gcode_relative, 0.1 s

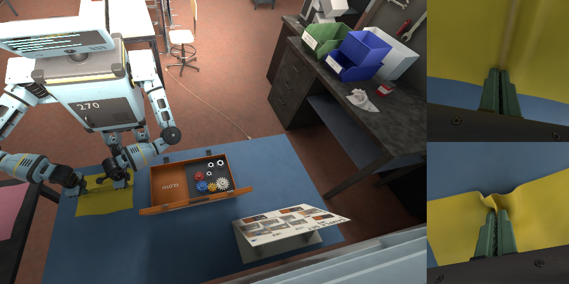R 396 -172 27, 0 -1 -100, -100 3 0, 3. L 403 36 27, 0 -1 -100, -100 3 0, 2. Base. Camera 904 353 1041, -55 18 -81, 23 97 5

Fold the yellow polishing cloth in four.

T1 G91 G1 X-7.1 Y0.7 Z17.6 A0.0 B0.0 C0.0 S5.2
T2 G91 G1 X-7.4 Y-0.1 Z17.7 A0.0 B0.0 C0.0 S0.0
